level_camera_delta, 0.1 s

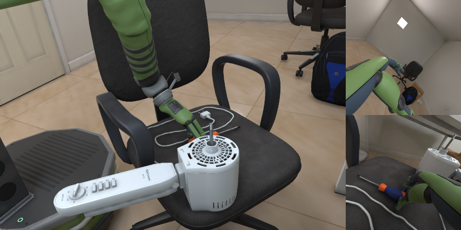R 7 536 732, 20 97 11, 57 -3 -82, 44, tips 21 32 147, 23 90 144, 6 91 144. L -294 -27 1282, 96 27 -11, -15 12 -98, 118, tips 15 27 141, 23 -110 144, 6 -110 144. Camera 987, -5 52 86, 100 10 0

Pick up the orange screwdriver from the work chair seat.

R500500500500500500468t505537494i501481500m500483500 L500500500
